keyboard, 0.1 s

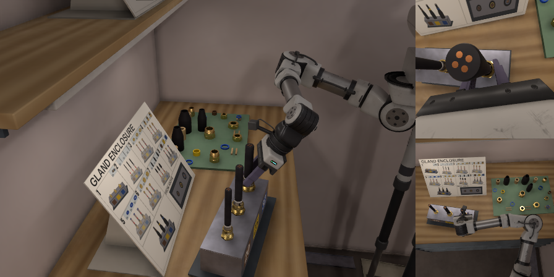R 105 589 823, -57 82 4, 8 0 100, 36. Base. Camera 708, -1 49 87, 100 1 0

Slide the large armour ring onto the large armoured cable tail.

> z13
